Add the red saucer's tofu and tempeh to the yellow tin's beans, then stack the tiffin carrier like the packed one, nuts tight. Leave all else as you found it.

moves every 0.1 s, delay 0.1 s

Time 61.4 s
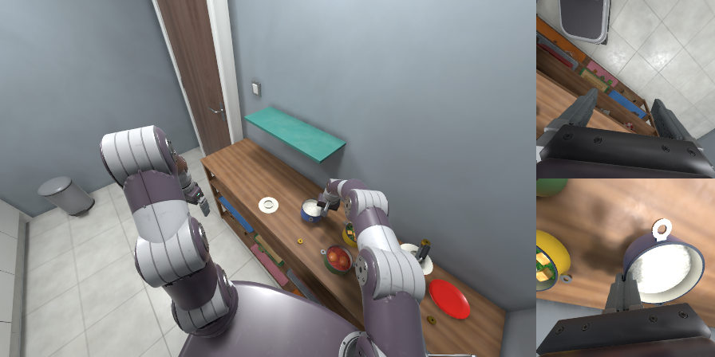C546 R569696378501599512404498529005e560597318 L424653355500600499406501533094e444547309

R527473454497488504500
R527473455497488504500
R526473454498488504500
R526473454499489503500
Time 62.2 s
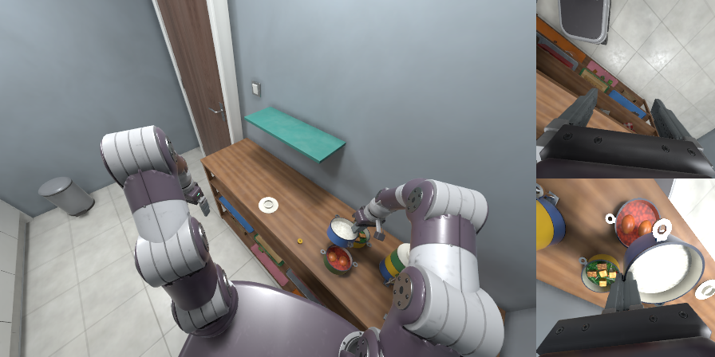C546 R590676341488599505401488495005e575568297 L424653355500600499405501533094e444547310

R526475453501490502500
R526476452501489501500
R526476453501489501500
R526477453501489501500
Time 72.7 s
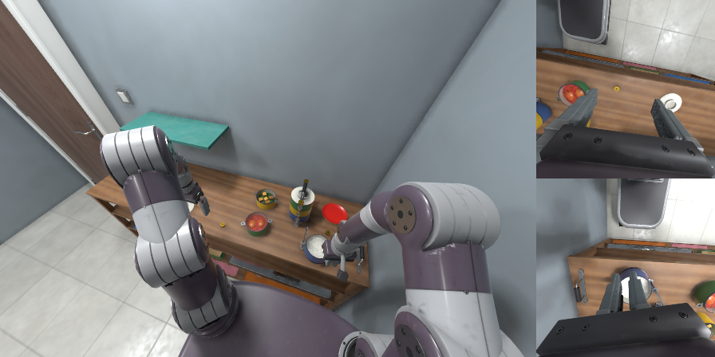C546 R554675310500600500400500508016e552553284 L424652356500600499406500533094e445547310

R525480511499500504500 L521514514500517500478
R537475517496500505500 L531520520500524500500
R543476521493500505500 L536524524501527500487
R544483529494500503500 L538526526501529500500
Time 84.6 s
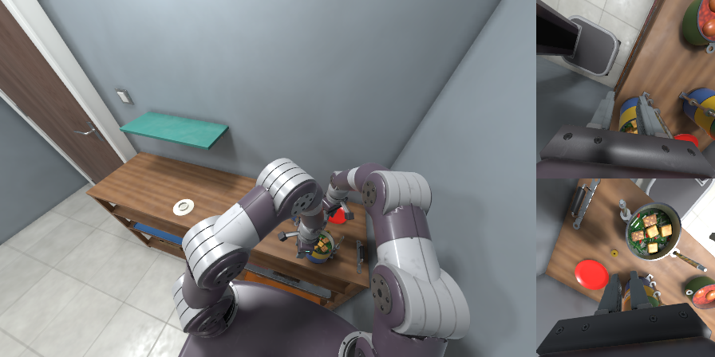C546 R559669356505600502414505450019e555566304 L524680325492600500505500600039e504562305

R445495499497474499500 L440497510502483506500
R444499499497474500500 L440497511503483505505
R444504499497476500500 L441497514504484504500
R445508499497477501500 L442497516505484504504
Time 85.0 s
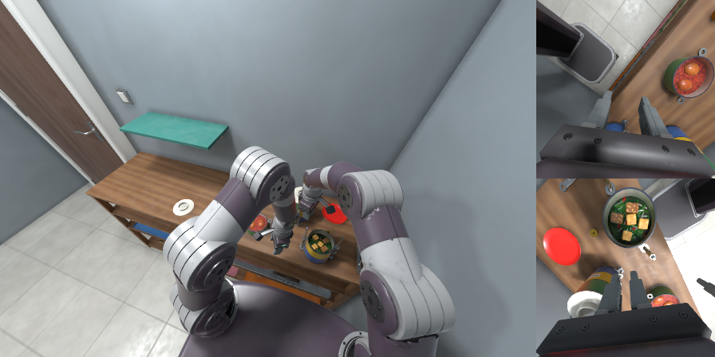C546 R537668356506600500438503421019e542566303 L500679329486599500481497598048e493558309

R446513500498478502500 L444497519505483504500
R448517500498479502500 L445497521506483503504
R449521499499480502500 L445497523507483503500
R450523499499481502500 L446497524507482502505
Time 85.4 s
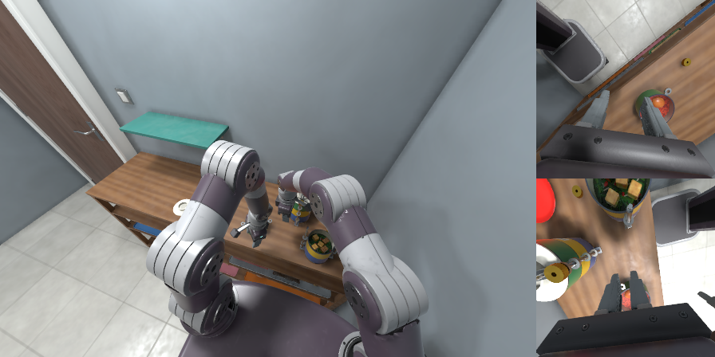C546 R515674357505600498466500406019e530572306 L477678338483598503459490591056e479557312

R452527499500482503500 L447498526507483501500
R454530499500482503500 L447499528508483501504
R456534498501483503500 L448500529509483501500
R460535498502484503500 L450500530509483500504
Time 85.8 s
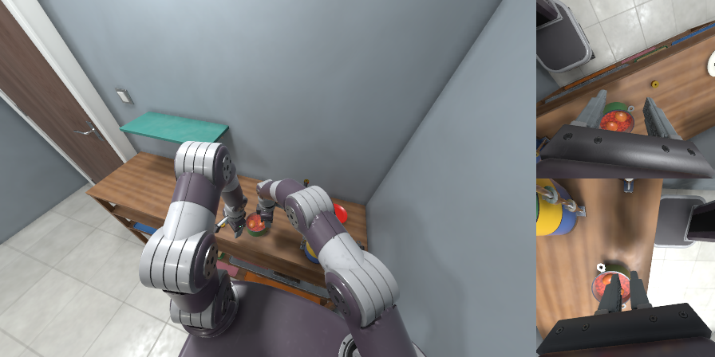C546 R495686357503600498492498400019e519584308 L456678349481598509438481576065e466558316

R470531498502487503500 L451501531509483499500
R480525498502490503500 L451502533509483498504
R490514499501494502500 L451504534510483497500
L452505533510483496500
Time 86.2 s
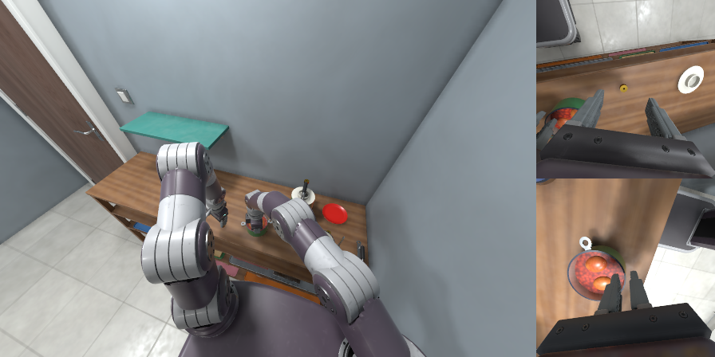C546 R484698356500600500509500400019e512596309 L436680363482597515421476556073e454561320

R501500499 L453507533510484496500
R501499499 L453508534510484496500
L452510534510484495500
L452512533509484494500
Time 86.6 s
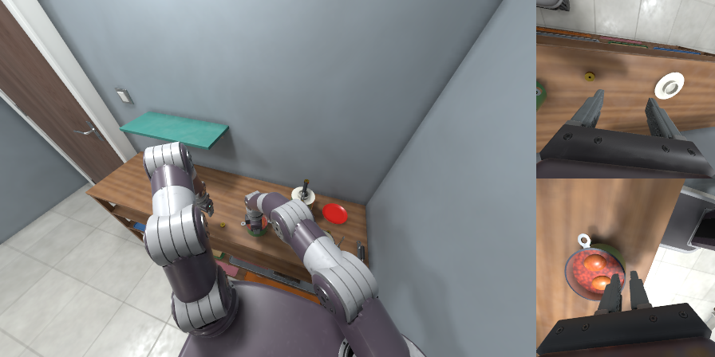C546 R484699356500600500510500401019e512598309 L417684377484596524409476533073e441567328

L452515533509485494500
L453517532510485493500
L454519530510485493500
L456521528510485493500
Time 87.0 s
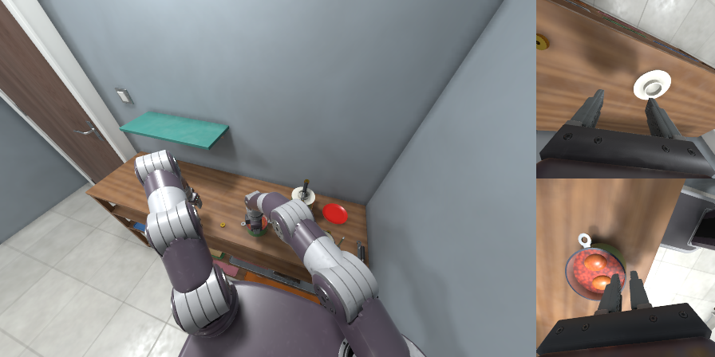C546 R484699356500600500510500400019e512597309 L398691390488594532402484510073e428578335

L456523527509486493500
L457525525509486492500
L465524519507487493500
L475520513506489495500
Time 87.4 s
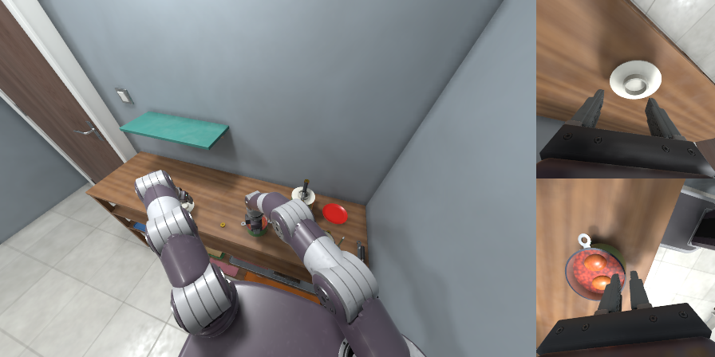C546 R484699356500600500510500400019e512597309 L380701401491591540401496489073e417598337

L487511506504494498500
hold
hold
hold
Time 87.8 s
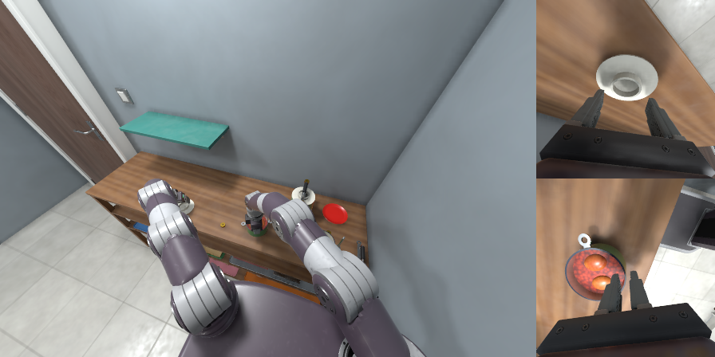C546 R484699356500600500510500400019e512597309 L376706404491590543402499481073e413608336

hold
hold
R501499499 L501499499
R502499499 L502499499
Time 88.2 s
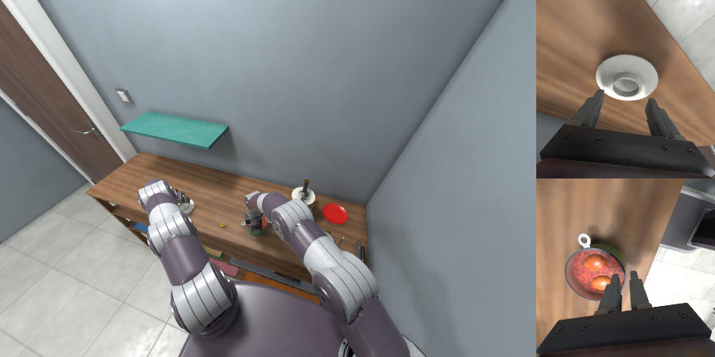C546 R484699356500600500510500400019e512597309 L375706404491590543402499481073e413609336

hold
hold
hold
R501509499
R502518499
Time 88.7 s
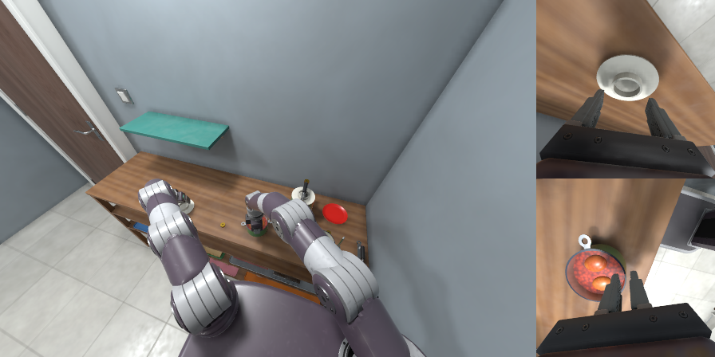C546 R484699356500600500510500400019e512597309 L376706404491590543402499481073e413609337

R502521499
R501517499
R501510499
hold
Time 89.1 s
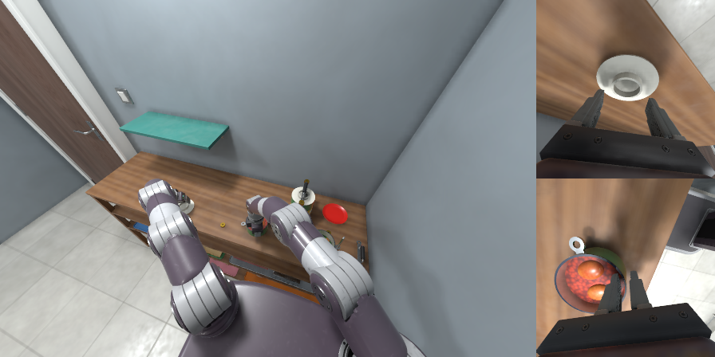C546 R485707356500600500510500400019e512604310 L376706404491590543402499481073e413609336

hold
R500498499500500500481
hold
hold
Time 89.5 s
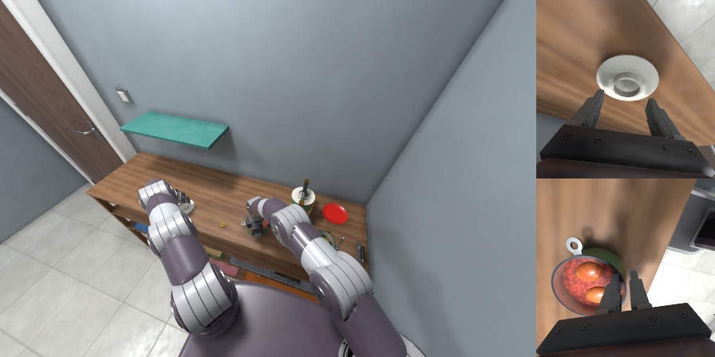C546 R485707356500600500510500400019e512605310 L376706404491590543402499481073e413609337

hold
hold
R501499499
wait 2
R503485497502500500500
R506469495503501499500
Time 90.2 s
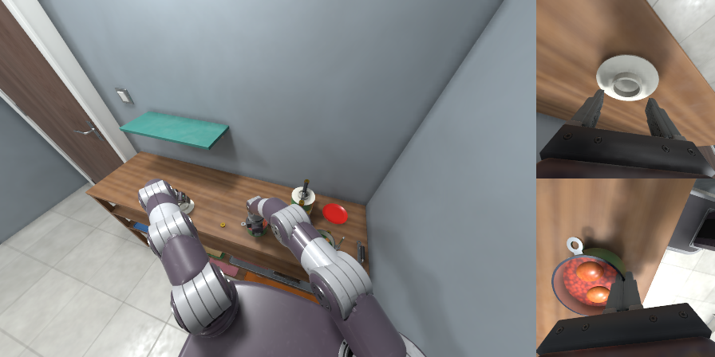C546 R485707356500600499510499400004e512605310 L376706404491590543402499481073e413609336

R513456492504503498500
R520452488505504497500
R526451486506504497500
R528452486506504497500
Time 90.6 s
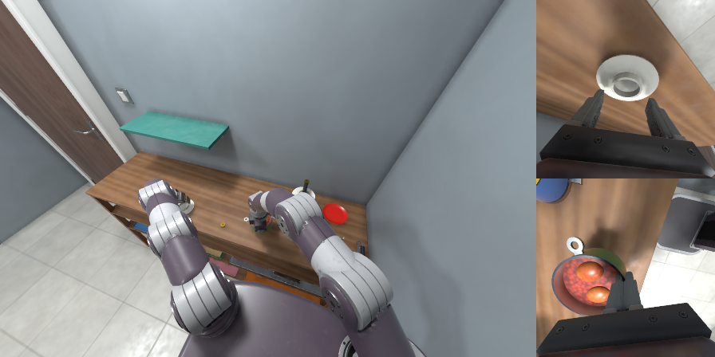C546 R491690353503600506506506400004e514588306 L376706404491590543402499481073e413609336

R530454485506504497500
R532455486505504497500
R534457486505505498500
R536459485504506498500
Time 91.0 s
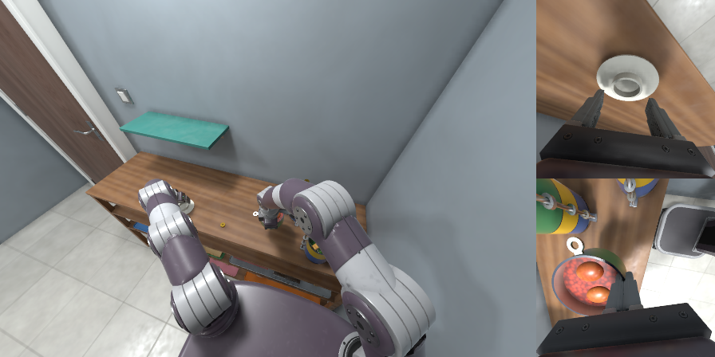C546 R503672347507599513500513401004e521568297 L376706404491590543402499481073e413609337

R538462484503506499500
R540464484502506500500
R543468484501507500500
R545472483499508501500
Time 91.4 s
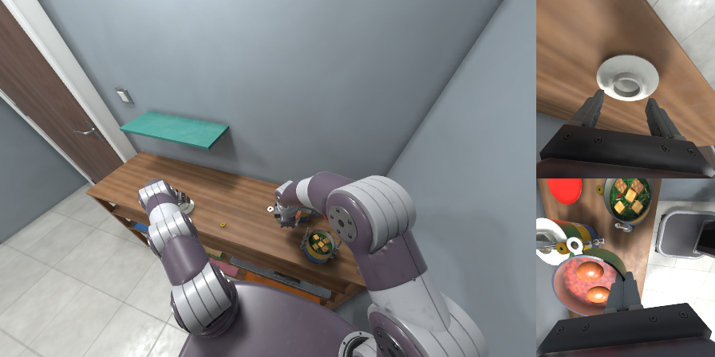C546 R518658341508598517492517402004e532554286 L376706404491590543402499481073e413609337

R547479480497508502500
R548486477495509503500
R548495474493509504500
R545502473492509505500
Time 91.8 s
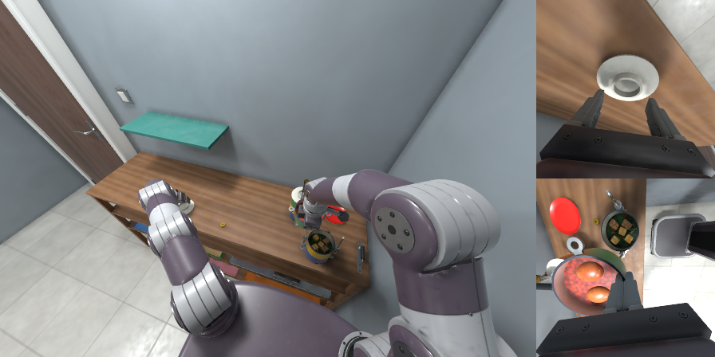C546 R537651333506599510479511403004e542547278 L375706404491590543402499481073e413609337

R535507475493508504500
R523509480495506503500
R512506488497503501500
hold
